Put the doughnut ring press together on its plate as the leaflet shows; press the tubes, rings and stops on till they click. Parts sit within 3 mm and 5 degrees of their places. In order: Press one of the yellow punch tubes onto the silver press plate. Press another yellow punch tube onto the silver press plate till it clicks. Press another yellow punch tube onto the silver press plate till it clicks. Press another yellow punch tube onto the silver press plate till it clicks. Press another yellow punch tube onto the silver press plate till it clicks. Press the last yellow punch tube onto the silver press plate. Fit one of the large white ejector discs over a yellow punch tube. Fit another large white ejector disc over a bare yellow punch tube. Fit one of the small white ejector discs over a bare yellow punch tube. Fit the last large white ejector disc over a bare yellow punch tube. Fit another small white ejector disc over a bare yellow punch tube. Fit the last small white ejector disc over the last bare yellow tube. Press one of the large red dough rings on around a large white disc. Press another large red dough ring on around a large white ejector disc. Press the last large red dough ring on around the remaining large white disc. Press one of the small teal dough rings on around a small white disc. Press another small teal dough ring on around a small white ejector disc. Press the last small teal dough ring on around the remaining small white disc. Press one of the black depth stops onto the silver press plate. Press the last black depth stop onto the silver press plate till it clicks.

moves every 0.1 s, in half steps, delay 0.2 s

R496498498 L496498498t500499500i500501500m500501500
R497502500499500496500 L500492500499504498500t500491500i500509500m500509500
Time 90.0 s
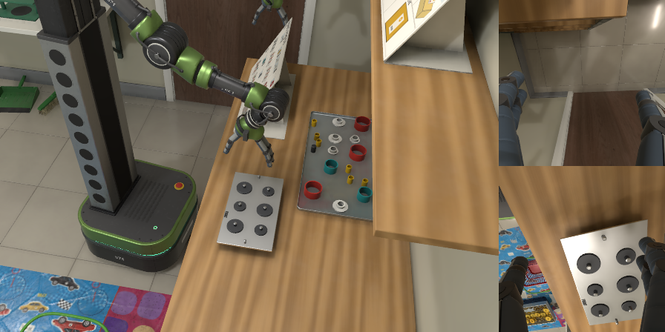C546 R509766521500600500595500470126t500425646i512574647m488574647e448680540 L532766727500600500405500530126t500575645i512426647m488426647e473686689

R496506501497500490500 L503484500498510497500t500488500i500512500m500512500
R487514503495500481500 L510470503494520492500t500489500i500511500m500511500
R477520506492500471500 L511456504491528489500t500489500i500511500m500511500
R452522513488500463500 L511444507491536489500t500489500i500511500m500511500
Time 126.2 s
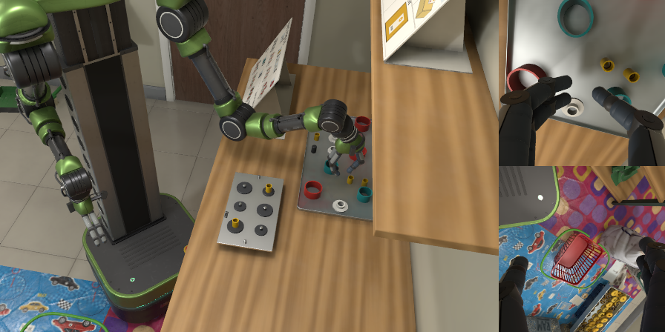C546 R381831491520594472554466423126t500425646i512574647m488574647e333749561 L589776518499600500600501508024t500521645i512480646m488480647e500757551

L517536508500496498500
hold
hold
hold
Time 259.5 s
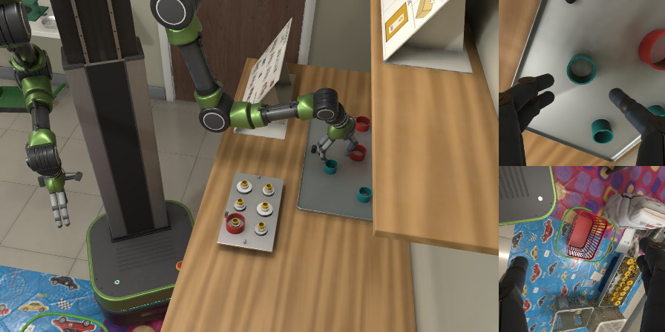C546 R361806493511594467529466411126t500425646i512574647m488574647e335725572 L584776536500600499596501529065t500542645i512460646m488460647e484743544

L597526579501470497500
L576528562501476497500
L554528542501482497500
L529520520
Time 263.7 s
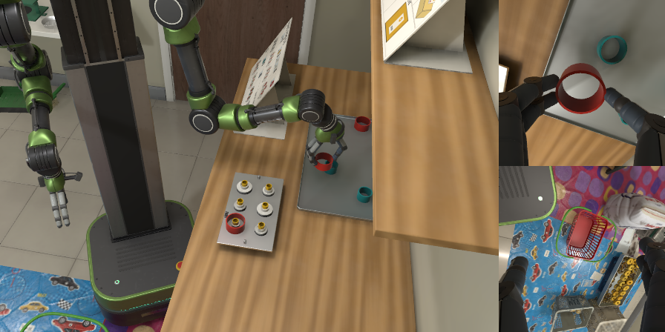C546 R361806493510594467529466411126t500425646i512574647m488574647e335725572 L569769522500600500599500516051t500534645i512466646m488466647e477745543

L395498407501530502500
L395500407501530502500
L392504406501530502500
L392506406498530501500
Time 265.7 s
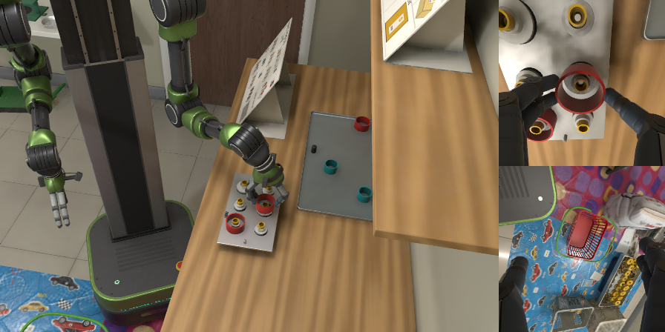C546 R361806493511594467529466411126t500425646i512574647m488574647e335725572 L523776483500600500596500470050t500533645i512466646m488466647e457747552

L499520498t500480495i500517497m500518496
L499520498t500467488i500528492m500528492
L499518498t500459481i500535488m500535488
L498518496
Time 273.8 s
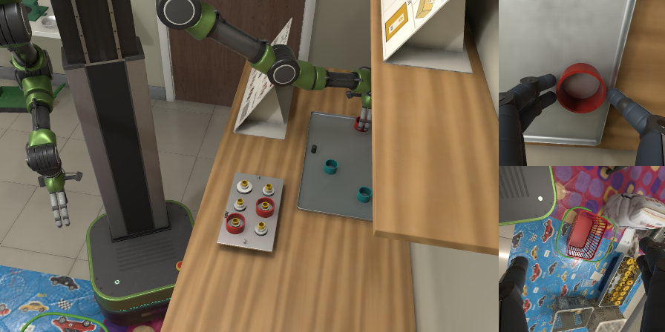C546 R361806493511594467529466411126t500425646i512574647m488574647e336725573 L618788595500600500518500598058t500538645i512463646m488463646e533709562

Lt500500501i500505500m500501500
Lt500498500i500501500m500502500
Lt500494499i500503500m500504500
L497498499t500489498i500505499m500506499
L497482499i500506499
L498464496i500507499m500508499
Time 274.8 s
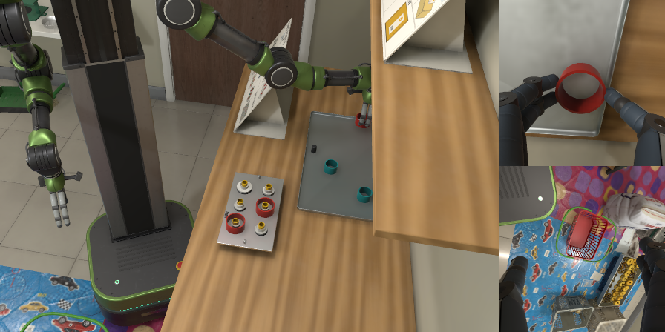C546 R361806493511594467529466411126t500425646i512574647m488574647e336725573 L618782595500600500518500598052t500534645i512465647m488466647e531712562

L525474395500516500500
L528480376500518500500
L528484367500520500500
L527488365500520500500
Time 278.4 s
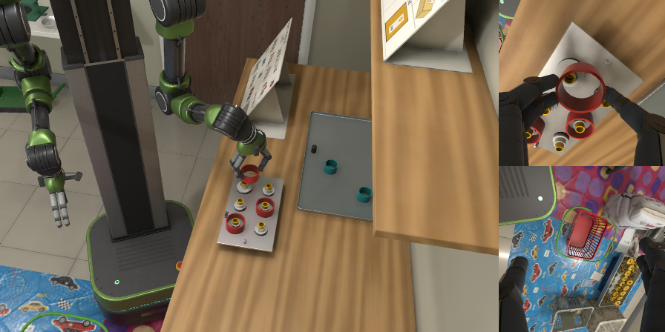C546 R361806493511594467529466411126t500425646i512574647m488574647e335725572 L510770507501600500593499537051t500534645i512465647m488466647e448745565

hold
hold
hold
hold
hold
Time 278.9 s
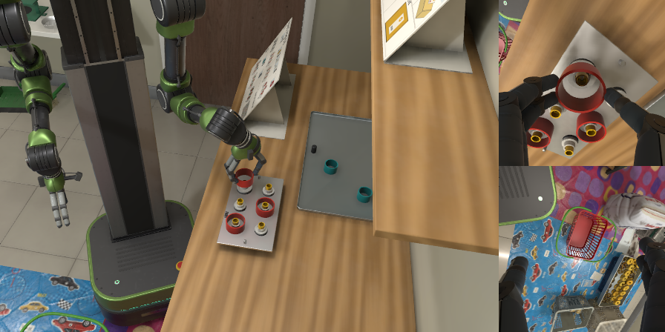C546 R361806493511594467529466411126t500425646i512574647m488574647e335725572 L507771505500600500593500536051t500534645i512465647m488466647e448744567

L499504498
hold
hold
L498502496
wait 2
L501510497t500486497i500511498m500510498
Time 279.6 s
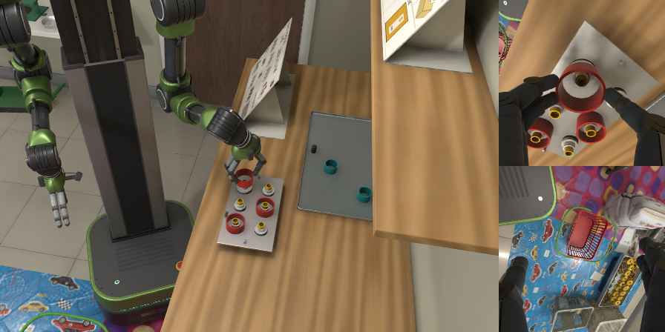C546 R361806493511594467529466411126t500425646i512574647m488574647e335725572 L507772505500600499593500536051t500534645i512465647m488466647e448744567

L501520497t500483496i500515497m500514497
L499530498
L499532498t500483496
L499528498
L499522498
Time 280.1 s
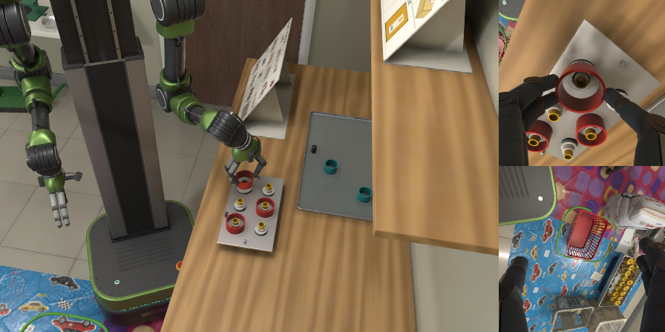C546 R361806493511594467529466411126t500425646i512574647m488574647e335725572 L507774505500600500593500536050t500534645i512466646m488467646e447744567

L498520496t500485497i500514498m500512498
L498520496t500480495i500517496m500516496
L498518496t500467488i500527492m500526492
L499518498t500459481i500535488m500534488
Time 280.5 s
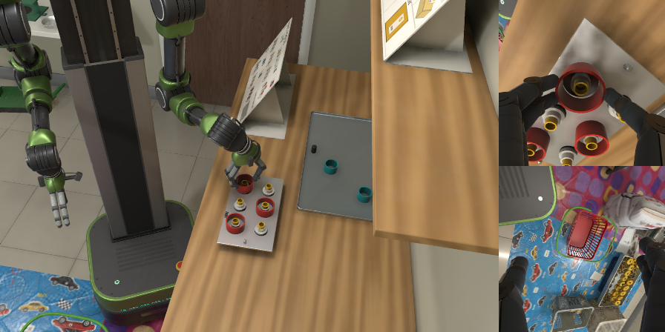C546 R361806493511594467529466411126t500425646i512574647m488574647e335725572 L507778505500600500593500536050t500534645i512466646m488467646e447744568

L499520498t500459481
L498526496i500535488
L497536497i500536488
L497546499t500460482i500535489
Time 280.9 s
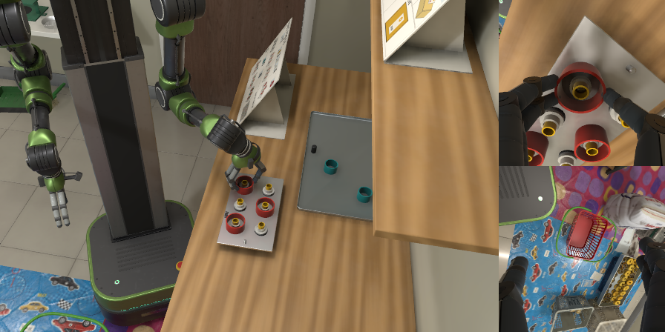C546 R361806493511594467529466411126t500425646i512574647m488574647e335725572 L507781505500600499593500536049t500532644i512466646m488467646e446744569

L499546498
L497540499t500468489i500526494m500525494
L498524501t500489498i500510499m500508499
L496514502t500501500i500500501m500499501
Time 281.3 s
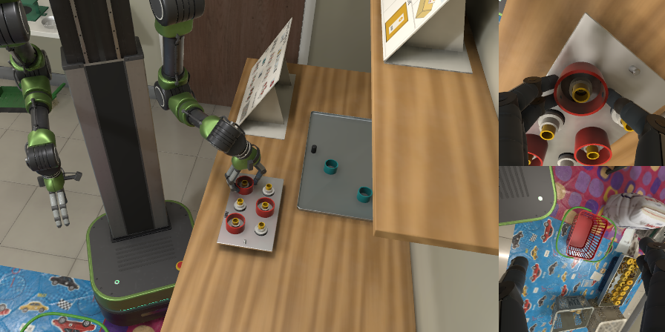C546 R361807493511594467529466411126t500425646i512574647m488574647e335725572 L508783505500600498593500536048t500532644i512466645m488469645e446743569

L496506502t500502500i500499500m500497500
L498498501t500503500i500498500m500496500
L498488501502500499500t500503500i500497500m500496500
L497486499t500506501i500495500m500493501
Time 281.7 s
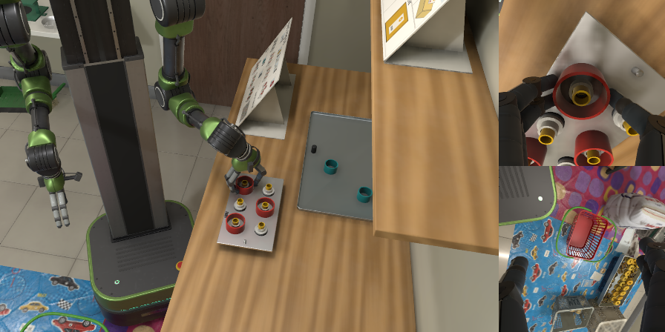C546 R361807493511594467529466411126t500425646i512574647m488574647e335725572 L507784505500600499593501536052t500535644i512465646m488467645e446744569

L499490498
Lm500496501
Lt500501501i500499501
hold
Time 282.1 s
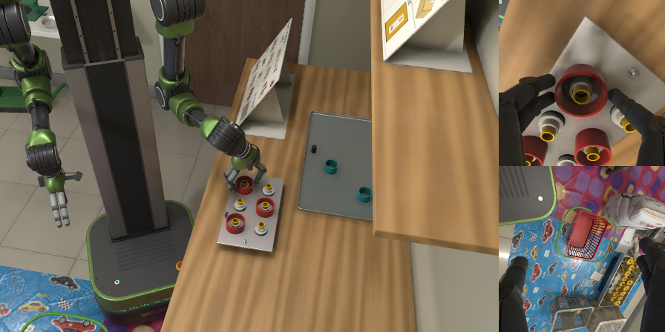C546 R361806493511594467529466411126t500425646i512574647m488574647e335725572 L507782506500600500593500536063t500541644i512461646m488461646e446744569

hold
L498484496
L501468497t500496500i500504500m500504500
L512456497t500495500i500505500m500505500
L530460498500502500500t500495500i500505500m500505500
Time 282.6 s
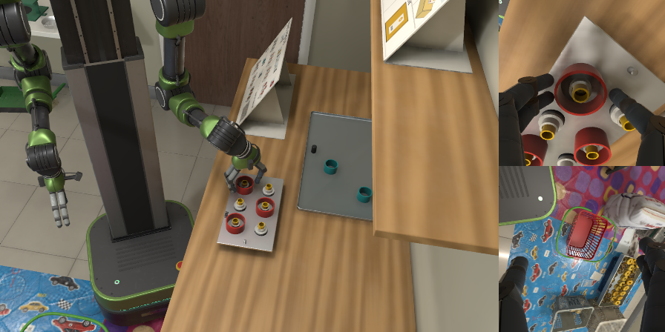C546 R361806493511594467529466411126t500425646i512574647m488574647e335725572 L507781506500600500593500536065t500542645i512459647m488459646e446744569

L565468497500504500500t500495500
L595478497t500482496i500514497m500513498
L620486499502506499500t500494499i500505499m500505499
L631494498502506499500t500504500i500499500m500499500
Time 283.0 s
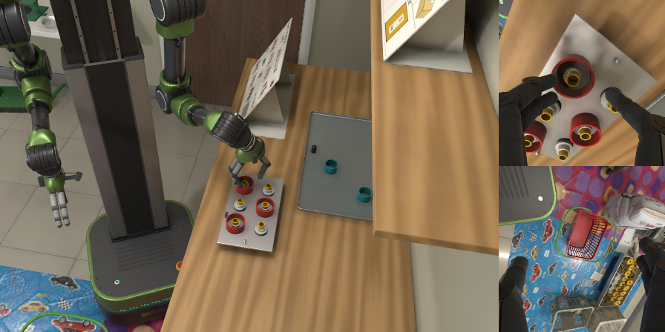C546 R361806493511594467529466411126t500425646i512574647m488574647e335725572 L512774505500600499594500535055t500536645i512464647m488464646e448745564

L635498499501506497500t500509502
L635500499499506498500m500496501
L635500499499506498500
L634502497499506498500
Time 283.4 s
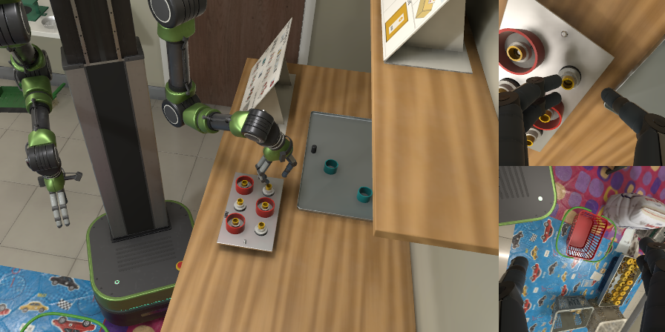C546 R361806493511594467529466411126t500425646i512574647m488574647e335725572 L534772505499600500595501532049t500533645i512468646m488467646e456747551

L634506497501506497500
L634508497501506497500
L633514498501506497500
L633518498499506498500
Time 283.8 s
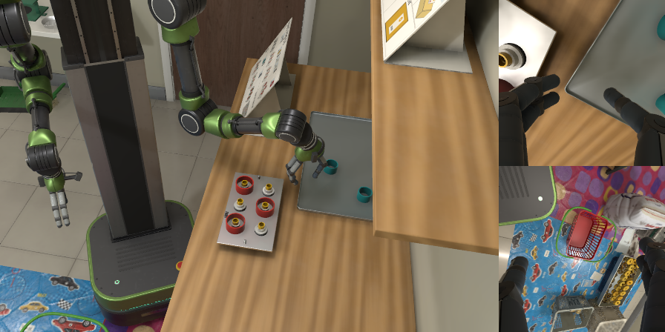C546 R361806493511594467529466411126t500425646i512574647m488574647e335725572 L557772506499600500596501529052t500535645i512466646m488466646e471745542

L633524498499506498500
L633526498499506498500
L628530497501506497500
L619534497
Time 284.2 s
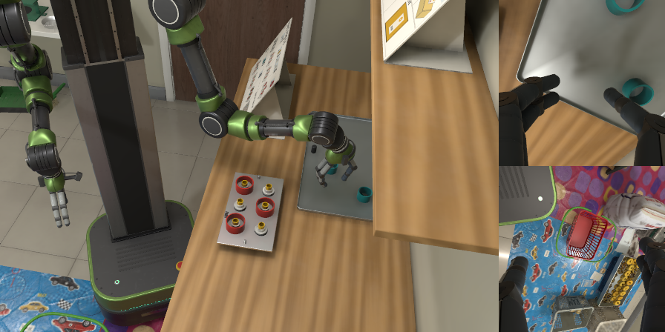C546 R361806493511594467529466411126t500425646i512574647m488574647e335725573 L580775506499600500597501525052t500535645i512466646m488466646e488741535

L592536496499504498500
L564534496
L531524495499502498500
hold
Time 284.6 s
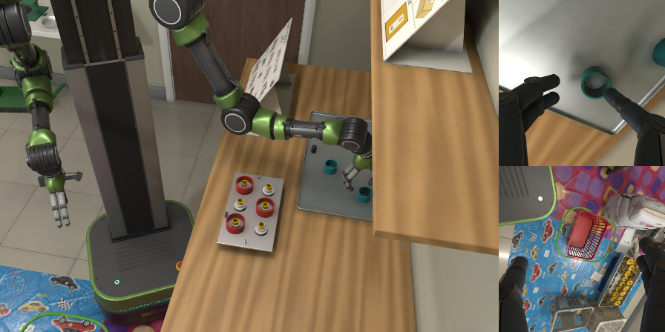C546 R361806493511594467529466411126t500425646i512574647m488574647e335724573 L601780506500600500598500522052t500535645i512466646m488466646e504733532

hold
hold
L501510497
L501518497
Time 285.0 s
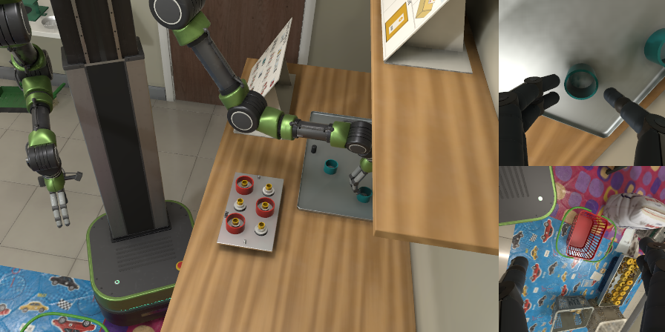C546 R361806493511594467529466411126t500425646i512574647m488574647e335724573 L605783506500600500598500521052t500535645i512466646m488466646e507731531

L499526498
L499526498
L498524496
L498518496t500496500i500504500m500504500
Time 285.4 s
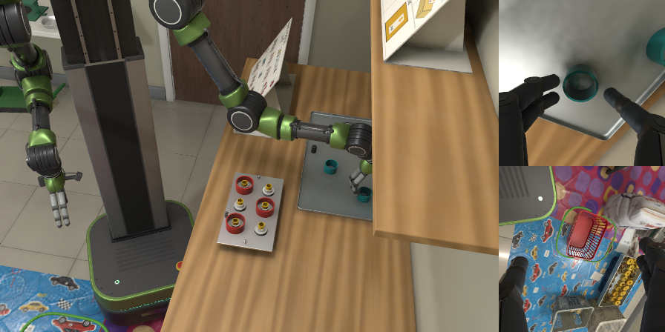C546 R361806493511594467529466411126t500425646i512574647m488574647e335724573 L606785506500600500598500521052t500535645i512466646m488466646e507731531

L498512496t500495500i500505500m500505500
L499508498t500495500m500505500
Lt500495500i500505500m500505500
Lt500495500i500505500m500505500
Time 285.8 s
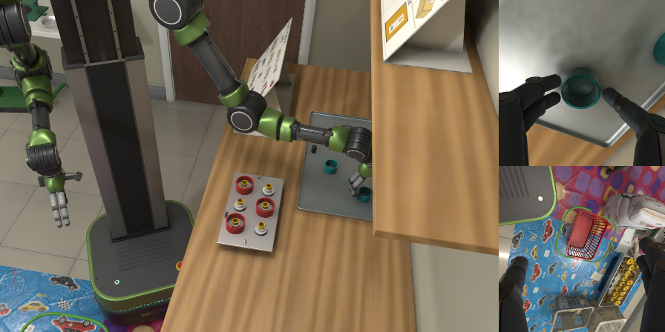C546 R361806493511594467529466411126t500425646i512574647m488574647e335724573 L605788506500600500598500521047t500532645i512469646m488468647e507731531

Lt500500501i500501500m500505500
Lt500498500i500501500m500501500
Lt500494498i500503499m500503499
L499498498t500492498i500504499
L499484498m500504499
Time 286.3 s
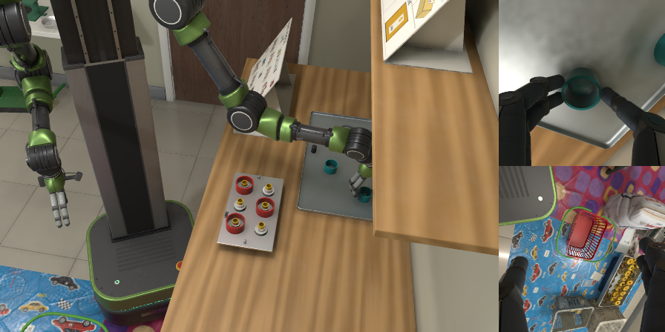C546 R361806493511594467529466411126t500425646i512574647m488574647e335724573 L605789506500600500598500521041t500530646i512472647m488472647e507731531

L498464496i500506499m500506499
L493448494
L484440489500498500500
L456442476501496502500
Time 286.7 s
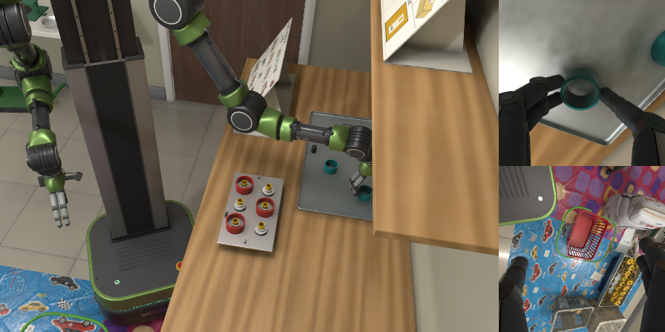C546 R361806493511594467529466411126t500425646i512574647m488574647e335724573 L605786506500600500598500521040t500528645i512472647m488472647e507731531

L426448463501492502500
L400458448501490502500
L387466443500488500500t500492498i500507499m500506499
L381472439500488500500m500507499
